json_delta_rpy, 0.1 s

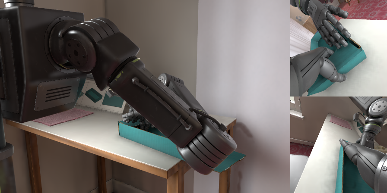R 351 -118 788, -27 14 -95, 46 89 0, 25, tips 46 87 62, 22 121 82, 4 129 85, -15 122 82, -33 103 71. L 461 -45 757, 2 8 -100, 23 97 8, 42, tips 12 -11 104, 18 -67 105, 3 -64 105, -10 -61 102, -23 -86 87. Base. Camera -332 -597 1082, 82 53 -20, 54 -84 -1

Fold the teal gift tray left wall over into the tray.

{"right": {"position": {"x": 0.3, "y": 0.4, "z": -1.0}}, "left": {"grip": 0.48}}
